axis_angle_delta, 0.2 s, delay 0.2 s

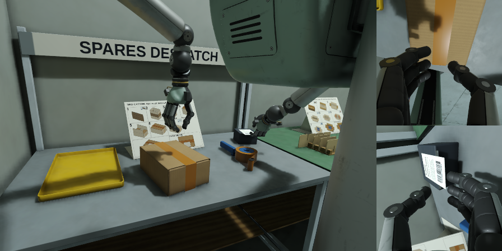R 629 -542 943, 77 -31 -56, -52 22 -83, 26, tips 0 -22 145, 23 21 147, 0 21 146, -23 21 147. L 485 16 1052, 1 -1 -100, 11 -99 1, 28, tips 0 24 145, 23 -22 147, 0 -22 147, -23 -22 147. Base. Camera -180 344 1247, 85 -47 -25, -47 -88 3

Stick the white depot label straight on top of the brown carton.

right position: 0.7 -0.2 -1.0; rotation: -0.38 -0.92 -0.12 2.1; gripper: 2.6; thumb: 0.0 -0.1 0.1; index: 0.0 0.0 0.0; middle: 0.0 0.0 0.1; ring: 0.0 0.0 0.0
left position: 0.0 0.0 0.0; gripper: 2.8; thumb: 0.0 0.0 0.0; index: 0.0 -0.1 0.0; middle: 0.0 -0.1 0.0; ring: 0.0 -0.1 0.0
base: 0.0 0.0 0.0
